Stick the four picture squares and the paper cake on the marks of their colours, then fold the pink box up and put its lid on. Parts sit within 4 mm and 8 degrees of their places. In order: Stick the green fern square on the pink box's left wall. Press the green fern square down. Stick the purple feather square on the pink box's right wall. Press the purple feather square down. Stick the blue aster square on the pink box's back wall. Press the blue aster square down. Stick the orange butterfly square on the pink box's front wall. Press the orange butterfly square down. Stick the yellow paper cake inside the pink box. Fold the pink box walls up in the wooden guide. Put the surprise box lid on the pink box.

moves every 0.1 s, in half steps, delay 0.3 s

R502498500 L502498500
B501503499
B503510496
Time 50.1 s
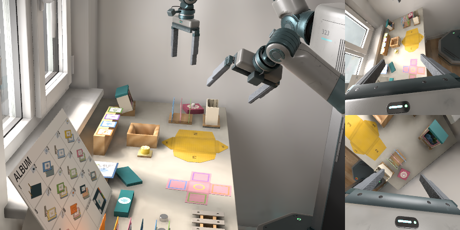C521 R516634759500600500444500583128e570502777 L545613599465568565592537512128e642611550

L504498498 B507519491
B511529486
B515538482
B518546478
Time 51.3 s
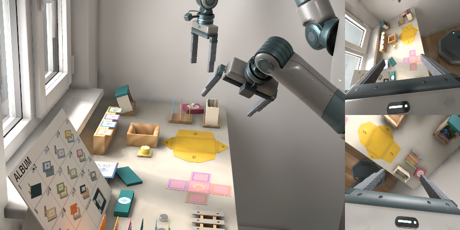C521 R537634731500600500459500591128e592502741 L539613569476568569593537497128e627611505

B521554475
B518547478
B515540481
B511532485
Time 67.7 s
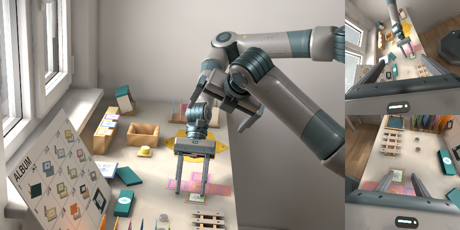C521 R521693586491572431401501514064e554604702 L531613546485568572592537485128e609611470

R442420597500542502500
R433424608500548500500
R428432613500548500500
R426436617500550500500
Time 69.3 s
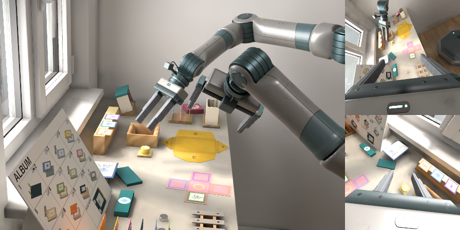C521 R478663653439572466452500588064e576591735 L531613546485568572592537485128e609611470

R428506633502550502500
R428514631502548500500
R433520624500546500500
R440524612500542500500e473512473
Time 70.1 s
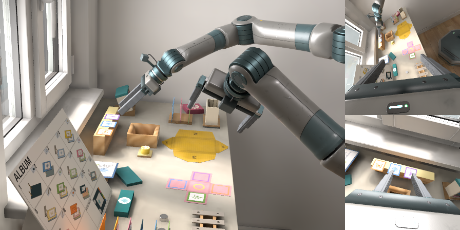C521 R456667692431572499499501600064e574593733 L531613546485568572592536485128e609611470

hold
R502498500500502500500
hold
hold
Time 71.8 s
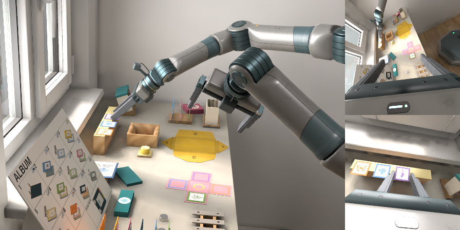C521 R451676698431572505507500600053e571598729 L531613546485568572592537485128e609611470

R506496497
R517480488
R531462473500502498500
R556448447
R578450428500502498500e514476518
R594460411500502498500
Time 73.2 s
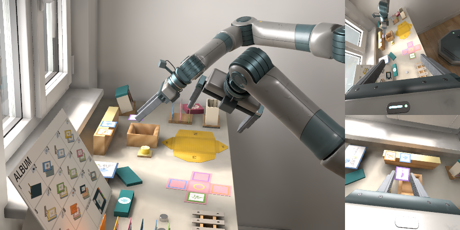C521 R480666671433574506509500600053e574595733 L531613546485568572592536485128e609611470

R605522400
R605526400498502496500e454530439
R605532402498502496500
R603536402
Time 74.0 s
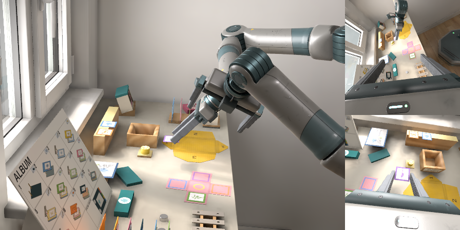C521 R512674640435576507512501599053e562604716 L531613546485568572592537485128e609611470

R584552422498502498500
R567546439
R551536453498500498500
R531522471500500498500e492522461
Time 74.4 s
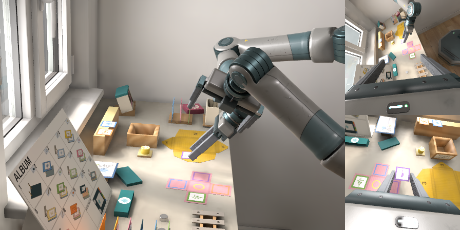C521 R526682626436576508513500599053e556614701 L531613546485568572592537485128e609611470

hold
hold
hold
hold
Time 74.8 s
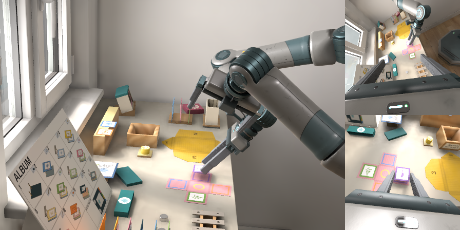C521 R534688619437577508514501599053e555620694 L531613546485568572592537485128e609611470

R500508502500502500500
R498518502500504500500
R498524504500506502500
R500526502
R502522502
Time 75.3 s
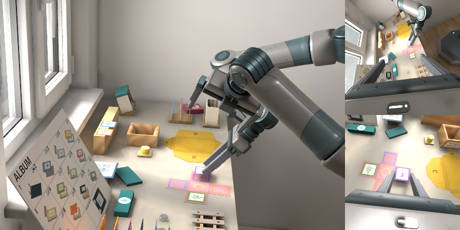C521 R534689619437577509514500599053e555620693 L531613546485568572592537485128e609611470

R502516500
hold
R500504500500500500511
hold
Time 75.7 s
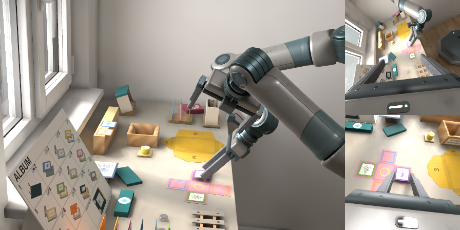C521 R534693619437577510516500599053e556623693 L531613546485568572592537485128e609611470

hold
hold
R502498502
R502492504
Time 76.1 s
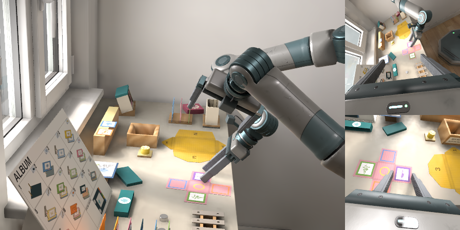C521 R534693619437577510516500599064e556623692 L531613546485568572592537485128e609611470

R501488510
R497486526
R496492542e508478541
R496500540e510486537
R497510528e508494523
R501516512
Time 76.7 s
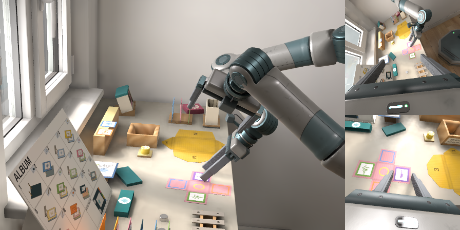C521 R534692621437577510516500599064e557622696 L531613546485568572592537485128e609611470

R502516504
hold
hold
hold
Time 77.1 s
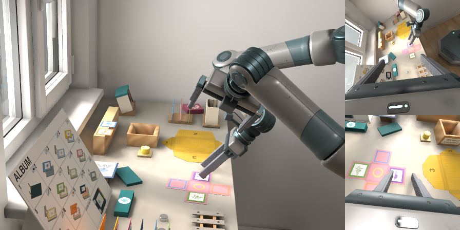C521 R533693626437577510516501599064e558621699 L531613546485568572592537485128e609611470

R491482509
R476456518502500500500
R448428537504498502500
R424412551501498506500e508424561
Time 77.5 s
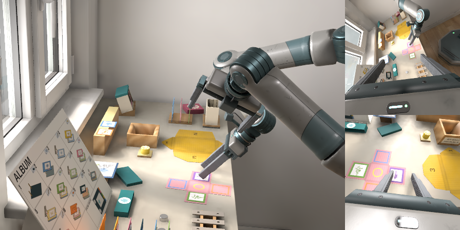C521 R533694626436576509517502599064e558621699 L531613546485568572592537485128e609611470

R407410565501496506500e516416574
R394416573501496508500e524420577
R388424577501496508500e530430576
R383430578501496508500e535440572
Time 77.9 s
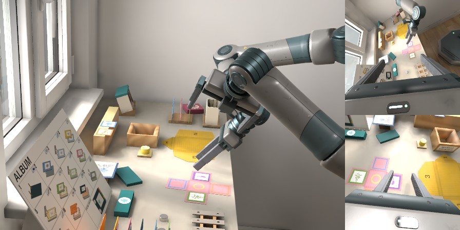C521 R525684631435576510516501599064e559611708 L531613546485568572592537485128e609611470

R381438580501496508500e536450564
R379444582501496508500e534460556
R379452584501496508500e531466547
R377460584501496510500e525472535
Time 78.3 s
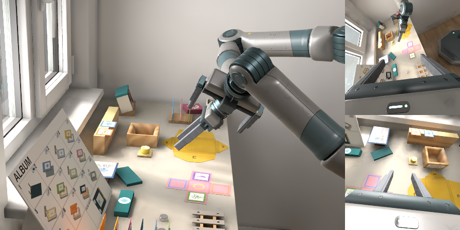C521 R507673642432573509513500599064e564601719 L531613546485568572592537485128e609611470

R375468586501496510500
R375476586501496510500
R372486587501494508500
R375496586501494508500
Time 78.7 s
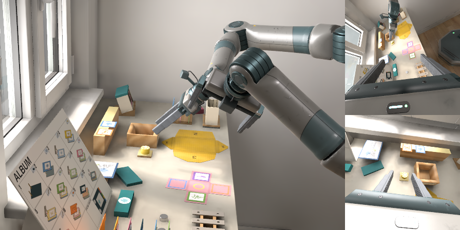C521 R488666655429570508511500599064e568596726 L531613546485568572592537485128e609611470

R381508582501496508500e493504491
R392518575501496508500e486510482
R411522559501496508500e482512478
R435522544
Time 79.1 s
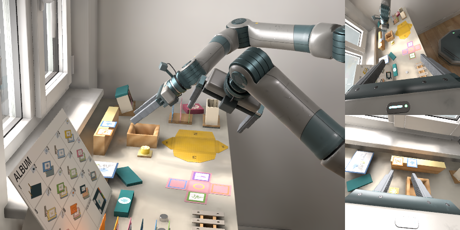C521 R467664668426567506508500600064e570595727 L531613546485568572592537485128e609611470

R463516524
hold
R496502504500500502500
hold
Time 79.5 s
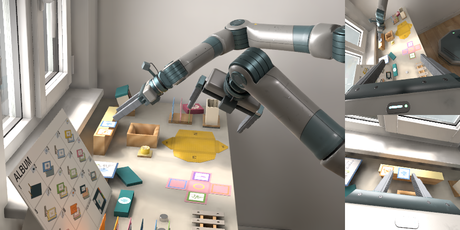C521 R453668678424565505507500600064e568597725 L531613546485568572592537485128e609611470

hold
hold
R496512500
R490524499
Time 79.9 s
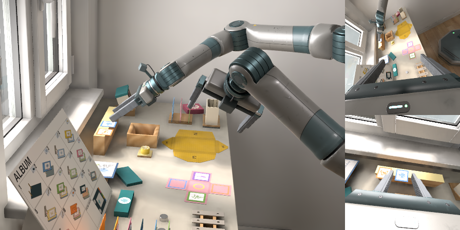C521 R452669679424564505506500600064e568597725 L531613546485568572592537485128e609611470

R488532499
R492530499
R496522500
R500516500502500500500
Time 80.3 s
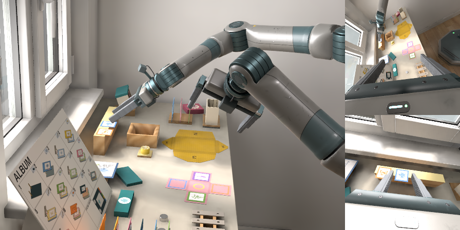C521 R451671679424564505507501600064e567599724 L531613546485568572592537485128e609611470

R502508498
R502502498502500500486
R504500498
hold
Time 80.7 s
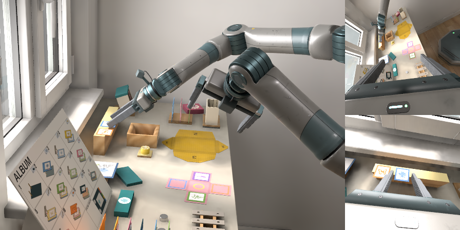C521 R450675679424564505506500600064e566601722 L531613546485568572592537485128e609611470

hold
hold
R504498498500500500496
R506494497
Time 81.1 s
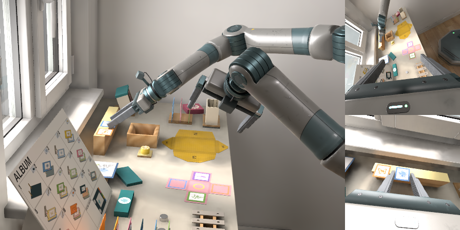C521 R450676679423564505507500600053e566601722 L531613546485568572592537485128e609611470

R518478484
R534458467498502500500
R555448439498504498500e498478502
R575450413e492480495
R589464395500504496500e486488484
R598476387500504496500e480498476
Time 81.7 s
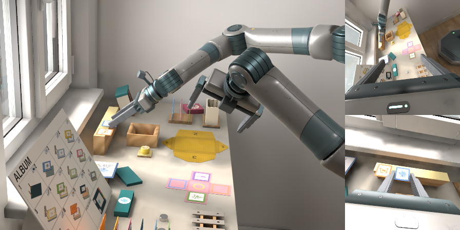C521 R453673676423564505507500600053e567599724 L531613546485568572592536485128e609611470

R600488384500504496500e473504465
R602496384500504496500
R602506384500504496500
R602514384498504496500
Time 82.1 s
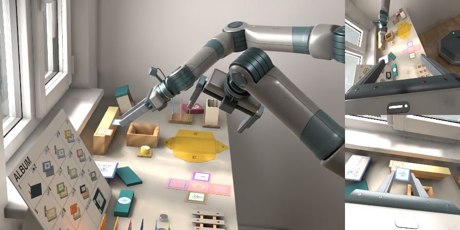C521 R466667661425566507509500600053e565598721 L531613546485568572592536485128e609611470

R602522384498504496500e459530427
R600528386498504496500e458536417
R600534386500504496500e457538409
R600542388500504496500e460548401
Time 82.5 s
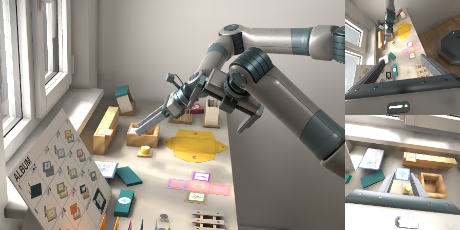C521 R481669643426567508511500599053e560601713 L531613546485568572592536485128e609611470

R598548389500504498500e465554396
R595554393498504498500e471560392
R589558399498504496500e477562393
R582558410498504496500e484560400
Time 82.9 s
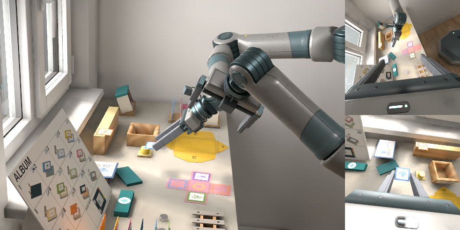C521 R497674626428569510514500599053e554608699 L531613546485568572592537485128e609611470

R566550426
R550540447500502498500
R532526467
hold
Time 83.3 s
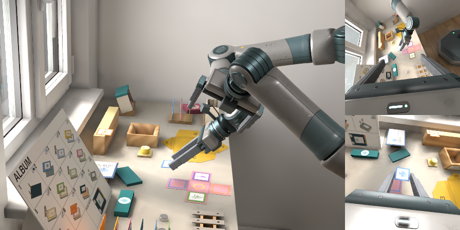C521 R510683610429570511516501599053e551617684 L531613546485568572592537485128e609611470

hold
hold
hold
hold
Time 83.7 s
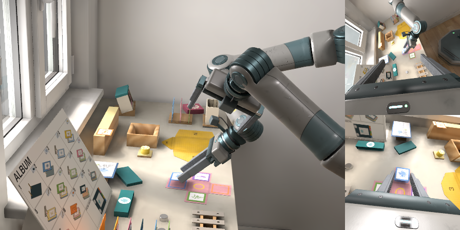C521 R515688605430570512516500599053e551620679 L531613546485568572592537485128e609611470

hold
R500498502
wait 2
R498506504
R493516505
R493524505
R495526506
R500522502
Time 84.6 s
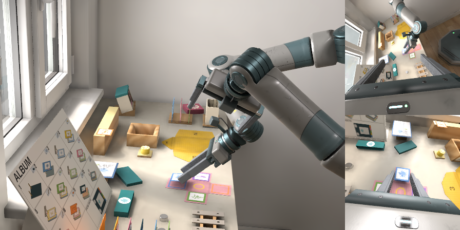C521 R515688605430570511516500599053e551621679 L531613546485568572592537485128e609611470

R500514502
R500508500
R502504500500498500511
R502502500
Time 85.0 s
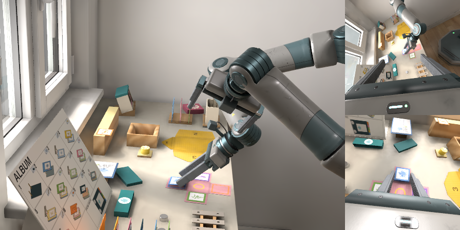C521 R514692606430570512516500599053e552623679 L531613546485568572592537485128e609611470

hold
R502498502500500500500
hold
R502492504
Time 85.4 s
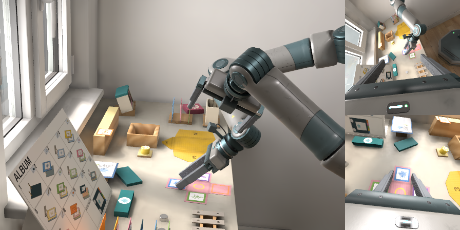C521 R514693606430570511516500599064e552623680 L531613546485568572592537485128e609611470

R499486508
R497486526e500484522
R496490542e504484537
R496502542e504486535
R497510528e506498521
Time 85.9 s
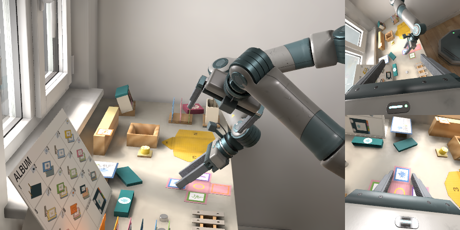C521 R513692607430570511516500599064e552622681 L531613546485568572592537485128e609611470

R499516512
R500514504
R502510502
R502510502
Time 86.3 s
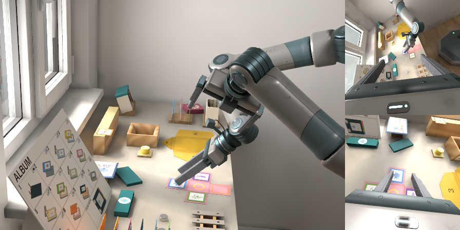C521 R513693612430570511516500599064e553621685 L531613546485568572592537485128e609611470

hold
hold
hold
hold
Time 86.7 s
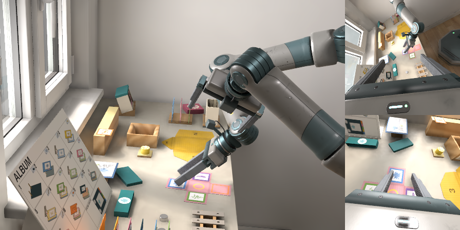C521 R512693612429570510516502599064e553622686 L531613546485568572592537485128e609611470

R495482510
R484456518
R458428536502498498500
R437410550e496428556
R421408566500496500500e503422569
R410412573500496500500e509424571
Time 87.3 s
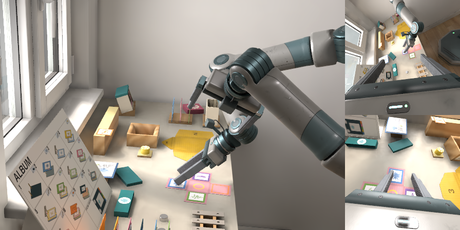C521 R511691613430570511516501599064e553619688 L530613546485568572592536485128e609611470

R403422579500494500500e516432574
R399430582e519438568
R395438584500494500500
R393444585
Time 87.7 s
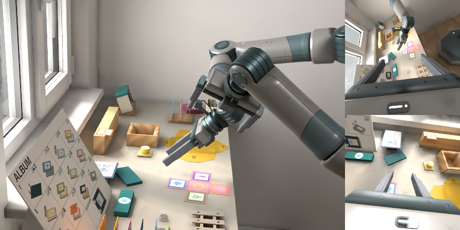C521 R499677623430571510514500599064e554607700 L531613546485568572592537485128e609611470

R390454587500496500500
R388464589500496502500
R388478591500496502500e515478530
R388488591500494502500
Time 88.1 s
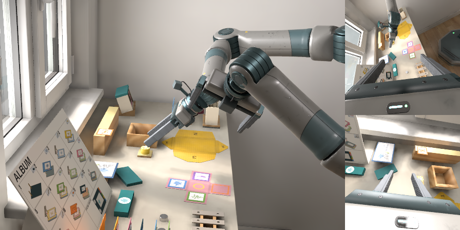C521 R482668636430571508511500599064e557599709 L531613546485568572592537485128e609611470

R393500585
R403512579500496500500
R423518562
R445520547500498502500
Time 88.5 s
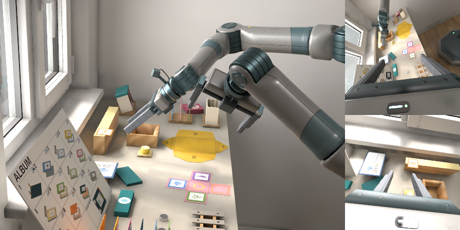C521 R464665649430571506509500600064e559596713 L531613546485568572592537485128e609611470

R469514527500498502500
hold
R496500504
hold
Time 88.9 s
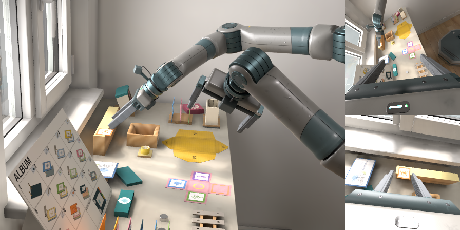C521 R452668659430571505507500600064e559598713 L531613546485568572592537485128e609611470

hold
hold
hold
hold
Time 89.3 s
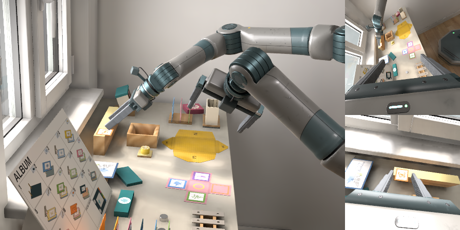C521 R450669660429571504507500600064e559598713 L531613546485568572592537485128e609611470

hold
R504496496
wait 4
R494512501
R488526501
R488534501
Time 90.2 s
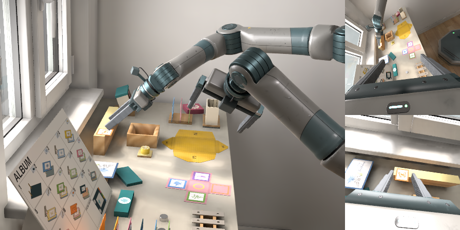C521 R451669660429571504507500600064e559598713 L531613546485568572592537485128e609611470

R492532499
R498524500
R500514500500500500500e493504487
R502508500
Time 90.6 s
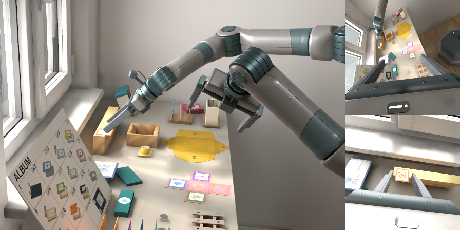C521 R449673660429571504507500600064e558601711 L531613546485568572592537485128e609611470

R502504500500500500486
R504500498
R506498499
hold
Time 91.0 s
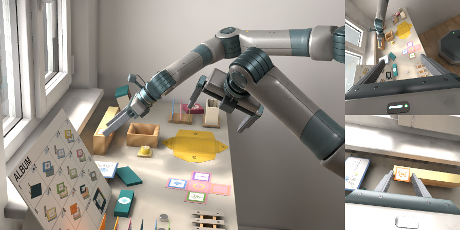C521 R448676660429571504507500600053e558601710 L531613546485568572592537485128e609611470

R506498499500500498496
hold
R508496497
R517480490500492500500
R533462477500484500500
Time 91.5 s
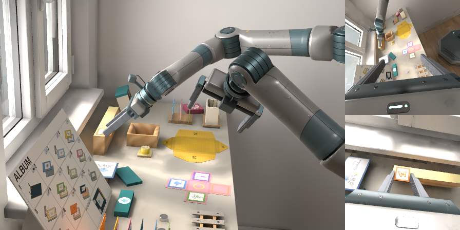C521 R449676660429571504507500600053e558601710 L531613546485568572592537485128e609611470

R560450462500472500500
R588452445502462498500
R607462433502454498500
R616472426502450496500e535474552
